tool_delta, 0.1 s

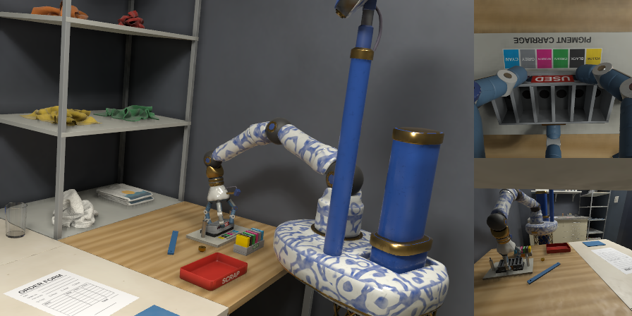R 9 634 1905, 24 96 -15, -86 14 -49, 70, tips 0 -39 146, 33 16 145, -47 28 146. Base. Camera 687, 2 19 98, 99 -10 0

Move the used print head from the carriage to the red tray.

R504498485500500500484t500510498i489500498m517488498
